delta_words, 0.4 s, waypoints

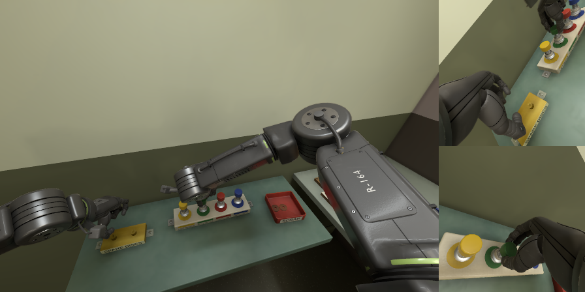R -57 480 378, -1 100 -2, 24 2 97, 21, tips 11 23 104, 20 56 105, 5 56 105, -8 36 47, -18 35 43. L -273 438 269, 0 100 0, -14 0 -99, 24, tips 13 -14 91, 14 -65 92, 5 -37 62, -8 -34 55, -18 -32 50. Base. Camera 1323, 0 56 83, 100 0 0

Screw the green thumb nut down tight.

R left 1 up 2 away 1 tipaway 1 cw 42 tipright 1 close 15t501508498i500497499m500495499r500500500l501499501 L left 1 near 1 tipaway 0 open 1t500500500i500500500m500500500r500500500l500500499 B500500500
